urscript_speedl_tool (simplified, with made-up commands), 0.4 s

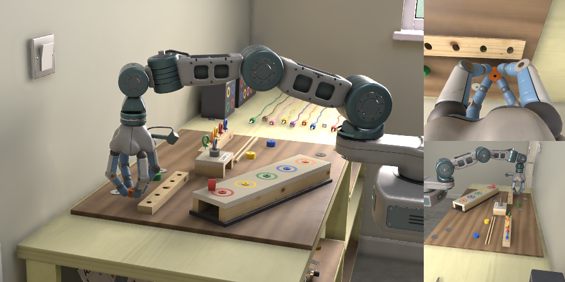R -172 564 1521, -1 100 0, -86 -1 -51, 21, tips 0 -20 157, 22 0 157, 0 20 157, -18 0 157. Base. Camera 614, 1 28 96, 100 -3 0

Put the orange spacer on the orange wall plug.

speedl(in_tool([0.027, -0.206, -0.059, 0.00, 0.00, 0.00]), a=5)
rq_move(245)
set_thumb([0.000, 0.000, 0.000])
set_index([0.000, 0.000, 0.000])
set_middle([0.000, 0.000, 0.000])
set_ring([0.000, 0.000, 0.000])
set_base([0.000, 0.000, 0.000])
